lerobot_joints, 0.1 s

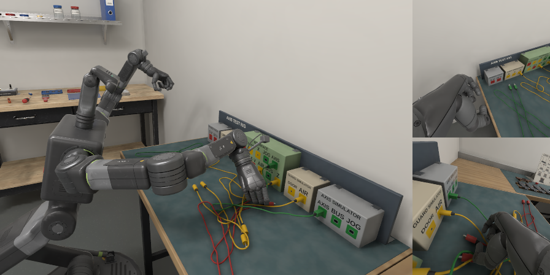R joints 122 40 -104 78 62 -102 137, 669 -370 25, 37 -5 -93, -14 -99 0, 14, tips 17 26 106, 17 67 108, 7 43 75, -10 40 66, -21 39 59. L joints 147 73 -76 103 106 -94 58, 441 312 272, 8 -47 -88, -99 -17 0, 13, tips 17 -27 106, 17 -67 108, 6 -44 74, -10 -40 66, -21 -39 59. Torso joints 119. Base. Camera 258 -1035 531, 27 89 -35, 96 -28 2
{"right_j1.pos": 122.3, "right_j2.pos": 39.8, "right_j3.pos": -103.8, "right_j4.pos": 77.6, "right_j5.pos": 62.4, "right_j6.pos": -101.9, "right_j7.pos": 137.3, "right_grip.pos": 14, "right_thumb_x.pos": 16.9, "right_thumb_y.pos": 26.4, "right_thumb_z.pos": 106.4, "right_index_x.pos": 17.2, "right_index_y.pos": 66.9, "right_index_z.pos": 107.9, "right_middle_x.pos": 6.6, "right_middle_y.pos": 43.1, "right_middle_z.pos": 74.6, "right_ring_x.pos": -9.9, "right_ring_y.pos": 40.4, "right_ring_z.pos": 66.4, "right_little_x.pos": -21.4, "right_little_y.pos": 38.7, "right_little_z.pos": 59.3, "left_j1.pos": 147.0, "left_j2.pos": 72.9, "left_j3.pos": -75.6, "left_j4.pos": 103.2, "left_j5.pos": 106.1, "left_j6.pos": -93.9, "left_j7.pos": 58.4, "left_grip.pos": 14, "left_thumb_x.pos": 16.9, "left_thumb_y.pos": -26.8, "left_thumb_z.pos": 106.4, "left_index_x.pos": 17.3, "left_index_y.pos": -66.8, "left_index_z.pos": 107.6, "left_middle_x.pos": 6.1, "left_middle_y.pos": -43.7, "left_middle_z.pos": 73.8, "left_ring_x.pos": -9.8, "left_ring_y.pos": -40.3, "left_ring_z.pos": 65.8, "left_little_x.pos": -21.2, "left_little_y.pos": -39.1, "left_little_z.pos": 59.2, "t1.pos": 119.1, "forward.pos": 0.0, "left.pos": 0.0, "turn_left.pos": 0.0}

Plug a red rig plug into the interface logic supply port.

{"right_j1.pos": 120.3, "right_j2.pos": 37.3, "right_j3.pos": -105.4, "right_j4.pos": 72.0, "right_j5.pos": 62.2, "right_j6.pos": -98.1, "right_j7.pos": 136.4, "right_grip.pos": 15, "right_thumb_x.pos": 16.9, "right_thumb_y.pos": 26.3, "right_thumb_z.pos": 106.4, "right_index_x.pos": 17.4, "right_index_y.pos": 67.6, "right_index_z.pos": 107.9, "right_middle_x.pos": 6.6, "right_middle_y.pos": 43.1, "right_middle_z.pos": 74.8, "right_ring_x.pos": -9.9, "right_ring_y.pos": 40.4, "right_ring_z.pos": 66.0, "right_little_x.pos": -20.8, "right_little_y.pos": 38.7, "right_little_z.pos": 58.9, "left_j1.pos": 147.1, "left_j2.pos": 72.9, "left_j3.pos": -75.5, "left_j4.pos": 103.2, "left_j5.pos": 106.1, "left_j6.pos": -94.0, "left_j7.pos": 58.4, "left_grip.pos": 14, "left_thumb_x.pos": 17.1, "left_thumb_y.pos": -26.3, "left_thumb_z.pos": 105.7, "left_index_x.pos": 16.9, "left_index_y.pos": -66.6, "left_index_z.pos": 107.5, "left_middle_x.pos": 6.1, "left_middle_y.pos": -43.6, "left_middle_z.pos": 73.6, "left_ring_x.pos": -9.8, "left_ring_y.pos": -40.3, "left_ring_z.pos": 65.9, "left_little_x.pos": -21.5, "left_little_y.pos": -38.8, "left_little_z.pos": 58.7, "t1.pos": 119.0, "forward.pos": 0.0, "left.pos": -0.2, "turn_left.pos": 0.0}
